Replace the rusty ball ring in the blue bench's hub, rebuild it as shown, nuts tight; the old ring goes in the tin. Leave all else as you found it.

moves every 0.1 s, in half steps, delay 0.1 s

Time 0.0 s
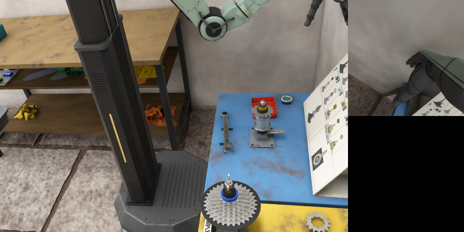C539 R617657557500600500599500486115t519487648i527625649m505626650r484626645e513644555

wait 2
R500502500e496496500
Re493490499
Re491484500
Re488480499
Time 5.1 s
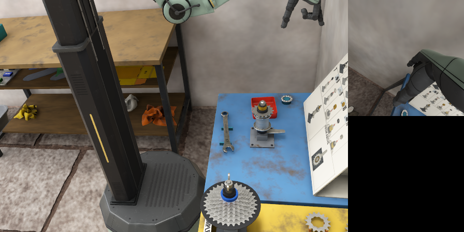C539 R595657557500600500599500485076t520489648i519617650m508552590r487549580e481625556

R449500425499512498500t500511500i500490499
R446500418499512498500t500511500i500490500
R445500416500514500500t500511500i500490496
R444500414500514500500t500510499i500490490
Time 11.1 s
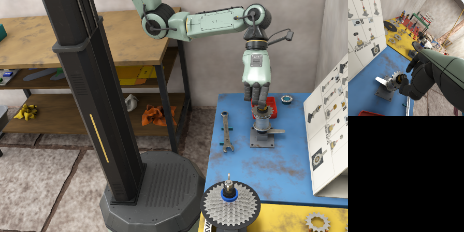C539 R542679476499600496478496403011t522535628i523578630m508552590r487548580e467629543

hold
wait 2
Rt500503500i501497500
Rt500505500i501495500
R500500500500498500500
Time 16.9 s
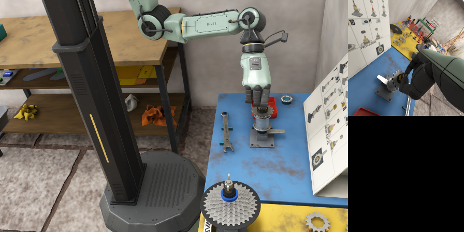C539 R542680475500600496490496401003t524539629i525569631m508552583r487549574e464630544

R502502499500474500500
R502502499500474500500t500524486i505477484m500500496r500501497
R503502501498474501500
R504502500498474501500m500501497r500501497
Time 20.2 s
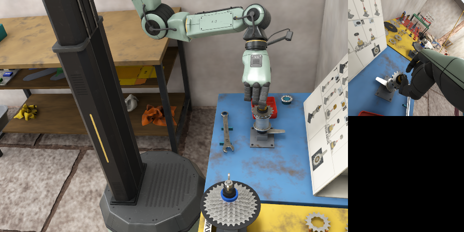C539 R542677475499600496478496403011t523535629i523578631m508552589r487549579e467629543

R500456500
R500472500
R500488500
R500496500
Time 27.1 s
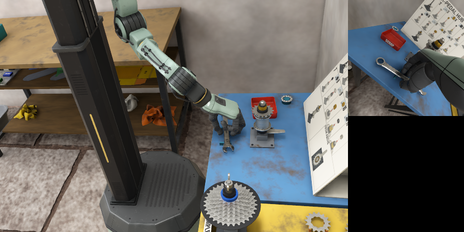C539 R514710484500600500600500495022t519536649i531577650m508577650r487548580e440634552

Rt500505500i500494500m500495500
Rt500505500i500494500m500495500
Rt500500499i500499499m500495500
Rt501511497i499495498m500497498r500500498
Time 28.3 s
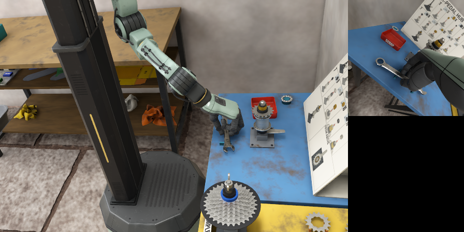C539 R514710484500600500600500495012t519541649i530571650m508572650r487549572e440634552

hold
Rr500501497
hold
Rr500501498
hold
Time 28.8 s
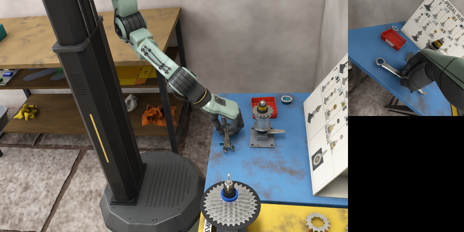C539 R514710484500600500600500495012t519541649i530571650m508572650r487550568e440634552

hold
R500494500r499501499
R500486500
R500476500
R500468500
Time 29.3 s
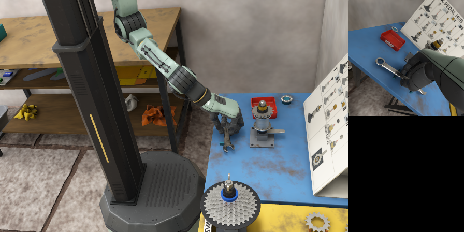C539 R514708484500600500600500495012t519541649i530571650m508572650r486551567e440634553

R500460500
R501458502
R500456500
R500456500
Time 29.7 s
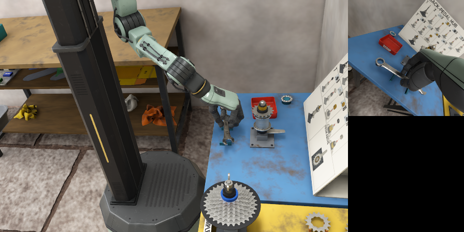C539 R515699484500600500600500495012t519541649i530571650m508572650r486551567e439634554

R500456500
R500456500
R500454500
R500454500
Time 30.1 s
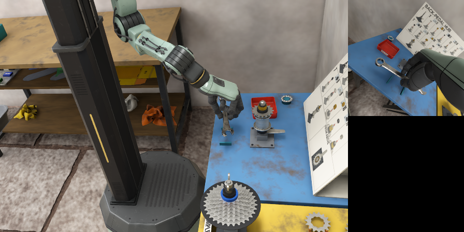C539 R514691484500600500600500495012t519541649i530571650m508572650r486551567e439634554

R500456500
R500456500
R501456502
R504456503
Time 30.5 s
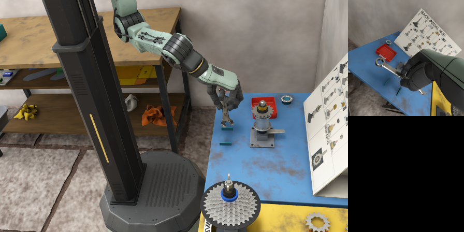C539 R515680484500600500600500495012t519541649i530571650m508572650r486551567e440634554

R506458508500498500500
R511460513
R518468518501498497500
R523476524501496497500
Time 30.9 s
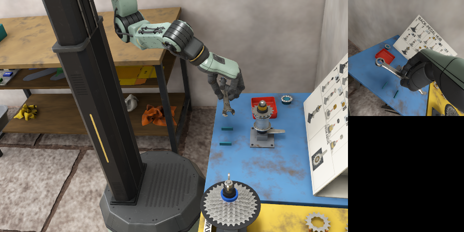C539 R516672486500600500600500496012t519541649i530571650m508572650r486551567e440634553

R526486530
R529492530499498498500
R529498532499496498500
R528500533
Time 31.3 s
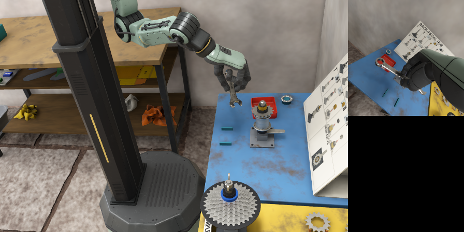C539 R523670494501600499600499499012t519541649i530571650m508572650r486551567e440634554

R529498530499496498500
R529498530
R529498532501496497500
R529498532
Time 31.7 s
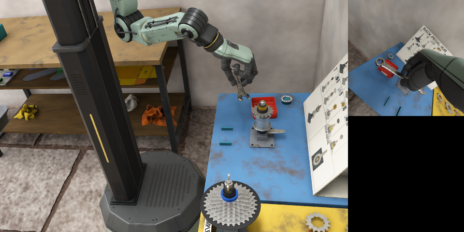C539 R530670501502600499600498501012t519541649i530571650m508572650r486551567e440634555

R529498530501498497500
R529502528499496498500
R529512517499496498500
R525522505501498497500
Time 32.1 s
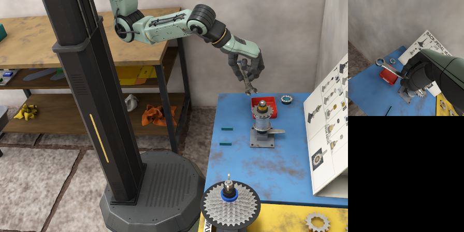C539 R536671506503600499600497504012t519541649i530571650m508572650r486551567e440634555

R516524496
R506518490
R503508492
R500502496
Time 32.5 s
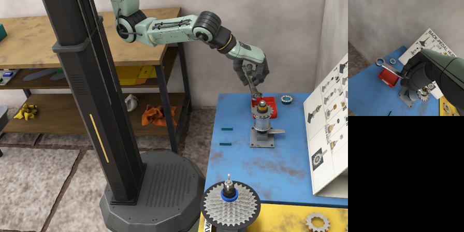C539 R539676505504600499600497504012t519541649i530571650m508572650r486551567e441634553

hold
hold
hold
R502498495497500499500
R504498491
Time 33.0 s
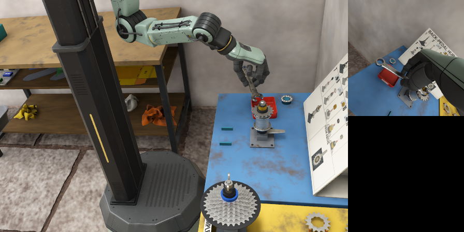C539 R539676504504600499600496504012t519541649i530571650m508572650r486551567e442634553

R504498491
R504498489
R502498490
R503498492
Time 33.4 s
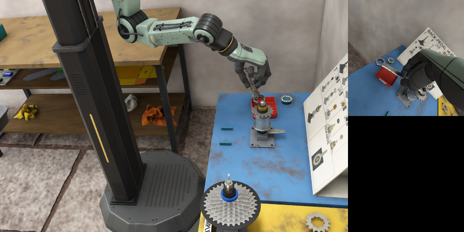C539 R540676502504600498600496504012t519541649i530571650m508572650r486551567e443634552

R503498492t503525491m499488494
R503498492
hold
hold
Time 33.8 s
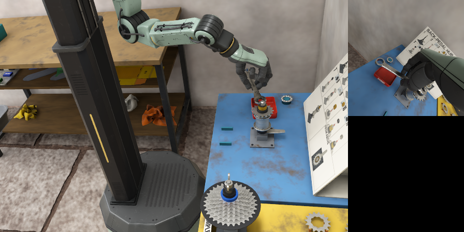C539 R541676501504600498600496504012t519540649i530571650m508572649r486551567e444634551

hold
R500498496
R502498490
R504498489
R504498489
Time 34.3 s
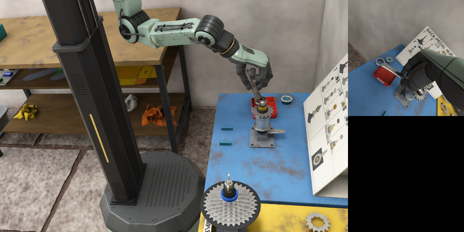C539 R541676499504600498600496504012t519540649i530571650m508572649r486551567e445634550

R503498492
R502498495
hold
R499496498
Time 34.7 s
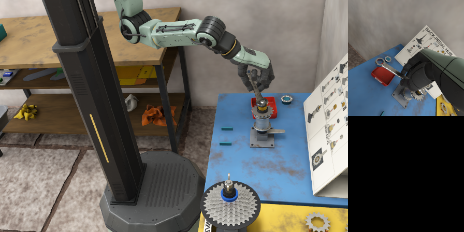C539 R542677498504600498600496504012t519540649i530571650m508571649r486551567e446634549

R497496499498496501500
R495498498498494501500
R495498498500492500500
R492498497502490499500
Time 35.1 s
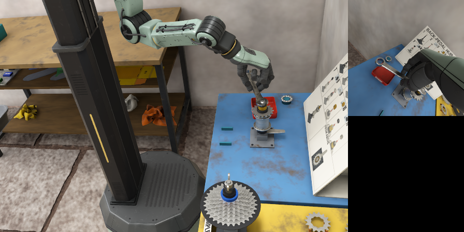C539 R541676498504600498600496507012t519540649i530571650m508572649r486551567e446634549

R489498496500486500500
R485498496500482500500
R482498495500480500500
R479498495500478500500t501523491
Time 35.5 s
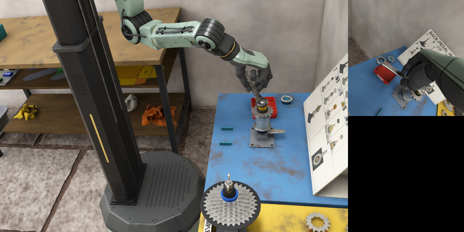C539 R539676497505600499598496519012t520541649i530572650m508572649r486551567e447634547

R473498491500472500500
R471498487500468500500
R473498487501466502500
R477498485499464503500
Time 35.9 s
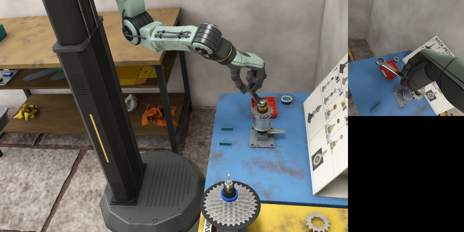C539 R534676496505600499593495537012t519541648i530572650m508572649r486551567e449633544

R479498484500464500500
R478498482500464500500
R479498479501464502500
R481498480501466502500
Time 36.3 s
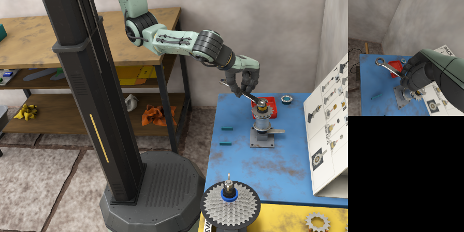C539 R529676493505600500580496560012t519541648i530572650m508572649r486551567e453632537

R488498484500476500500
R494498492498488501500
R503496501498504501500
R507496510500514500500
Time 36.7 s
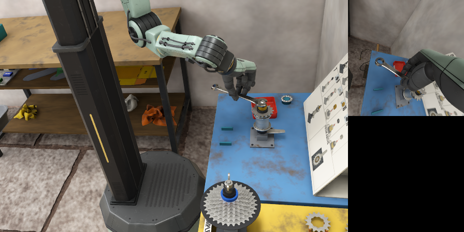C539 R527676490505600501568496574012t519541648i530572650m508572649r486551567e456630532

R504498509500512500500
R498498505
R492498506
R488498508
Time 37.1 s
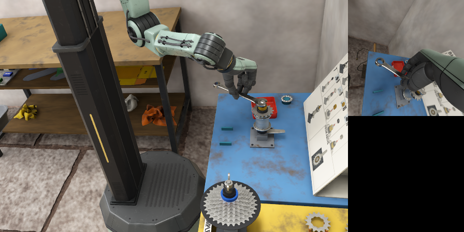C539 R527676491505600501573496569012t519541648i530571650m508572649r486551567e455631534

R485498510
R483498511
R483498511
R482498509
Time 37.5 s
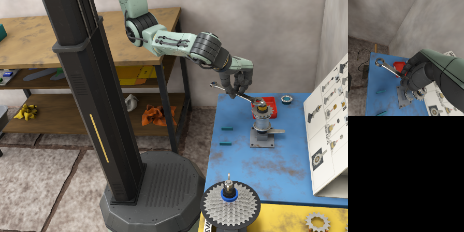C539 R524676493505600501573496569012t519541648i530571650m508572649r486551567e452632537

R484498508
R486498507
R491498504
R497498504501500502500
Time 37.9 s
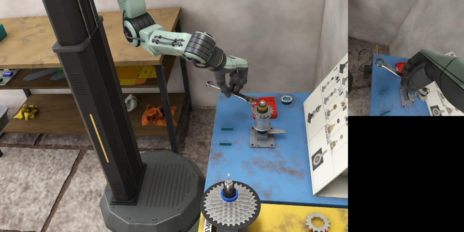C539 R521676495505600501573496569012t519541648i530571650m508572649r486551567e450632539

hold
R500498500
hold
hold
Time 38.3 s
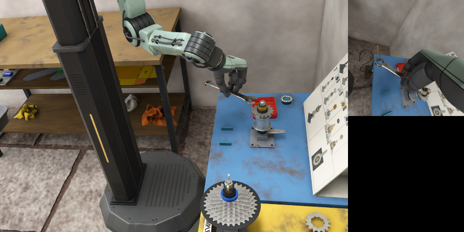C539 R520676495504600501573496569012t519541648i530571650m508572649r486551567e450632539

hold
R500486500
R500472500
R499470498500504500500
R496474497500510500500
